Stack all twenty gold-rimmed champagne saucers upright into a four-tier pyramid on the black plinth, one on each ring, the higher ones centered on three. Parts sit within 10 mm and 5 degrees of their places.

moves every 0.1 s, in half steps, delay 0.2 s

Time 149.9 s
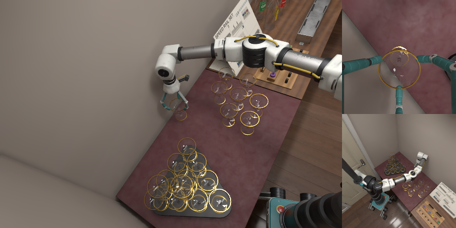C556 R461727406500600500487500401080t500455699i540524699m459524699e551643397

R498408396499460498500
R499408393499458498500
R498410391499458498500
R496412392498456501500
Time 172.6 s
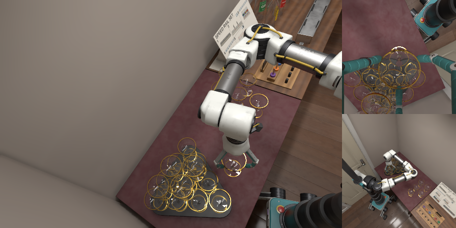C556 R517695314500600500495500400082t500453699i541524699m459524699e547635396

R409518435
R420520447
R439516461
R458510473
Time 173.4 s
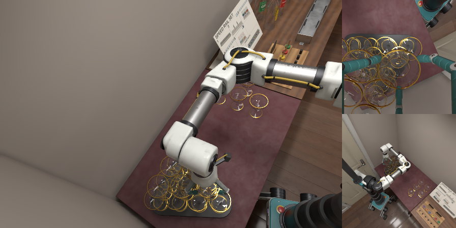C556 R492698295501600500495500400082t500453699i541524699m459524699e530636374

hold
hold
R502508499
R500518500
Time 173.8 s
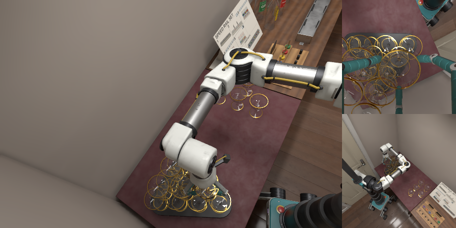C556 R491698295500600500494500400082t500453699i541524699m459524699e529636374

R499528503
R497528502
R498526501
R502520499
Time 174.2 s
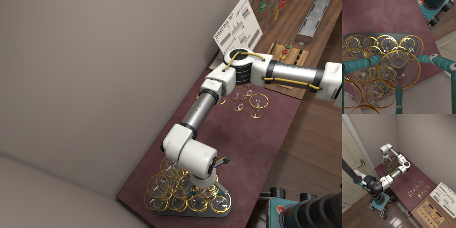C556 R491702295500600500494500400082t500453699i541524699m458524699e530638375

R503512498
R502506496
R501500497
hold
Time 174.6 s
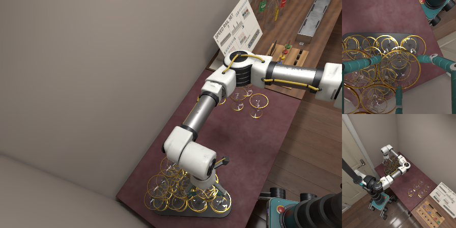C556 R491705296500600500494500400082t500453699i541524699m458524699e530640375

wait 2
Rt500508499i489494499m511494499
Rt500501500i500500501m500500501
Rt500499500i501500500m499500500
Rt500498500i501500500m499500500
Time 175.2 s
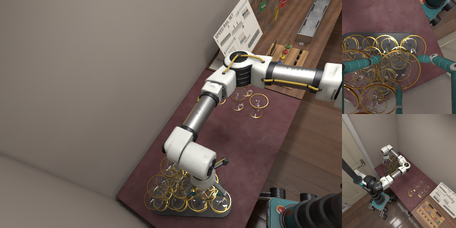C556 R491706296500600500494500400083t500453699i541525700m458524700e530640375

Rt500498500i501501499m499501499
Rt500497500i502501500m498501500
Rt500495500i503502500m497502500
Rt500497500i502501500m498501500
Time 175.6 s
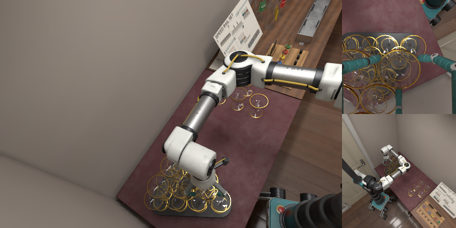C556 R491706296500600500494500400088t500450699i543526699m456525699e530640375

hold
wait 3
R503494498
R503486498
R503474501
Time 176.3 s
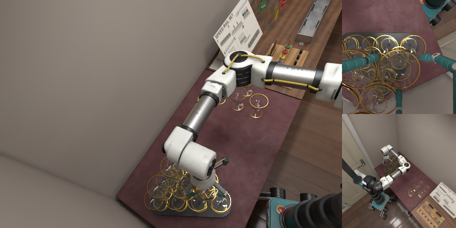C556 R491705296500600500494500400093t500447699i546527699m454527699e530640375

R506466506
R517460518
R528460535
R542466556
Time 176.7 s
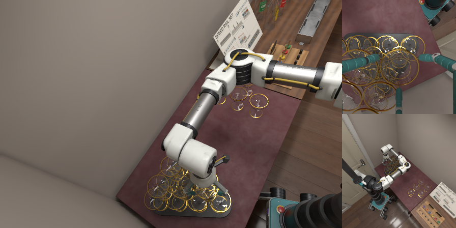C556 R492701297500600500494500400093t500447699i546527699m454527699e531638376

R555474576
R567488595
R575498606
R578510611e609502600
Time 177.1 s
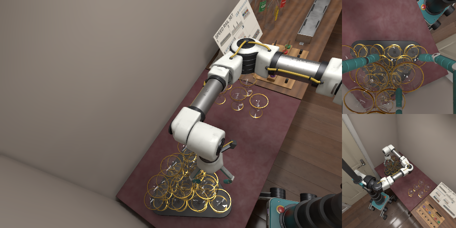C556 R498696307499600500494500400093t500447699i546527699m454527699e536636384

R578518611e618500595
R579528609
R578536607
R576540605
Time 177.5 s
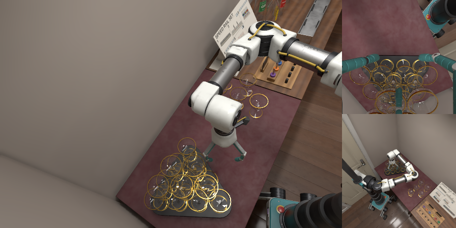C556 R513699330499600500494500400093t500447699i546527699m454527699e560636405

R575542606
R575544606
R575544606
R576544605
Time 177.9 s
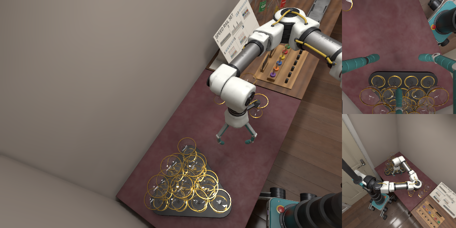C556 R526707349500600500494500400093t500447699i546527699m454527699e584637416

R575544606
R575544606
R575546606
R575546606
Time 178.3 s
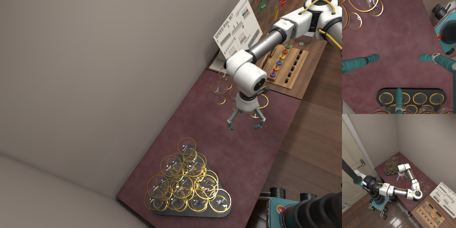C556 R538714366500600500495500400093t500447699i546527699m454527699e604635420

R575544606
R575544606
R574542605e600464477
R567538595e583472477
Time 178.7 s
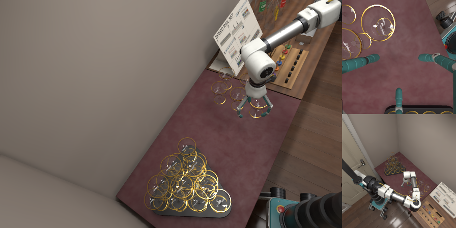C556 R552723387500600500494500400093t500447699i546527699m454527699e632627418

R557532580
R544524560
R532516541
R517508522
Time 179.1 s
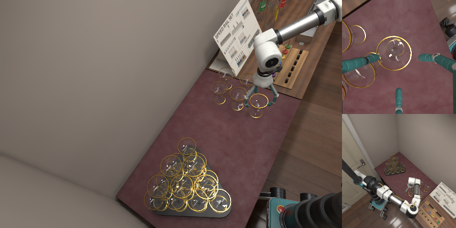C556 R563730403500600500494500400093t500447699i546527699m454527699e644623415

R508502509
hold
hold
hold
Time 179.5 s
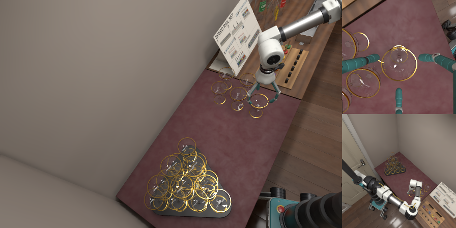C556 R565731406500600500494500400093t500447699i546527699m454527699e646622414

R501512497t500497501i503501500m498501500
R499526496
R501536497t500498500m498501500
R501534497
R502526496
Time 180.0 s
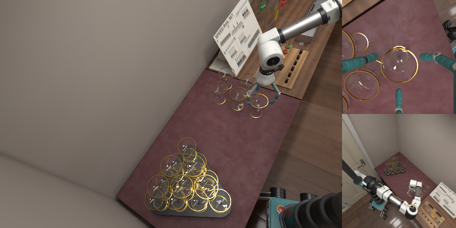C556 R565735406500600500494500400098t500444700i548528699m452527699e644623415

R502518496
hold
hold
R501498497
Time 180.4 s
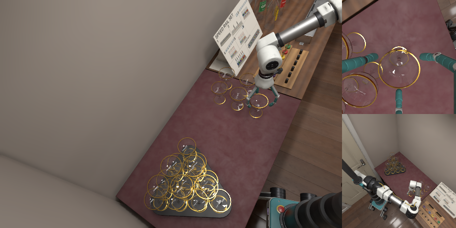C556 R565739406500600500494500400099t500444699i548528699m452528699e643623415

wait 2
Rt500506500i495497500m505497500
Rt500512500i490494500m510495500
Rt500512500i490494500m510494500
Rt500503500i495497500m505497500
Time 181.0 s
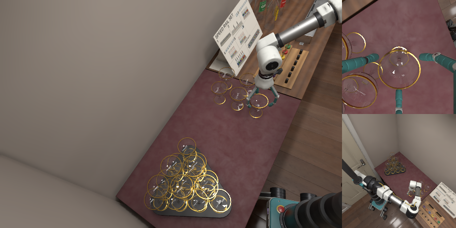C556 R565739406500600500494500400087t500451699i543525699m457525699e643623415

Rt500508499i487493498m513492498
Rt500515498i479488497m521488497
R501494497t500516497i478488496m522487496
R501488497t500516498
R501480497t500515498m522488496
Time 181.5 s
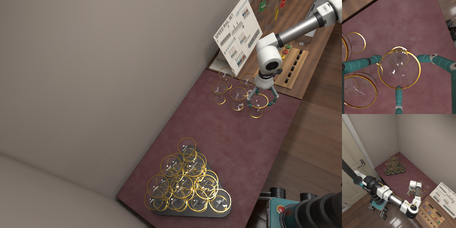C556 R565740406500600500494500400082t500453699i541524699m458524699e643623415

R499468496
R491458489
R477446479
R459442467
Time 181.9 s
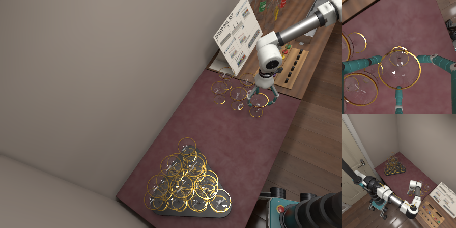C556 R565736406500600500494500400082t500454699i541524699m458524699e644623415

R441442455
R424446442
R410450432
R400452425
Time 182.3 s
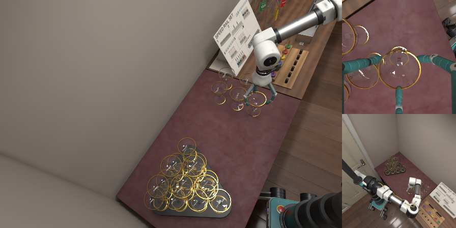C556 R559728401500600500494500400082t500454699i541524699m458524699e641624416

R396454422
R396454422
R398454421e378526504
R398454421e372518495
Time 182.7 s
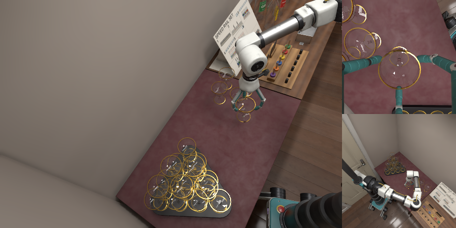C556 R540719388500600500494500400082t500454699i541524699m458524699e618632420

R398454421
R396454422
R398454421
R398454421
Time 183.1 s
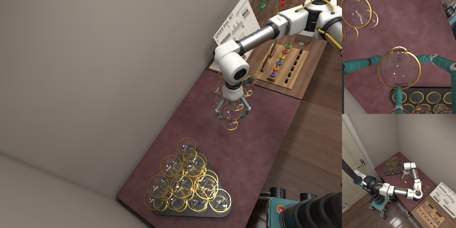C556 R521712375500600500494500400082t500454699i541524699m458524699e594636419

R398452421i479487496m523489496
R398452421
R398454421e389488448
R398454421
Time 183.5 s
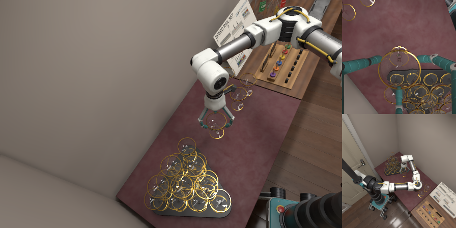C556 R505705363500600500494500400082t500454699i541524699m458524699e577637414

R397456424
R404462427
R414476435
R429490444
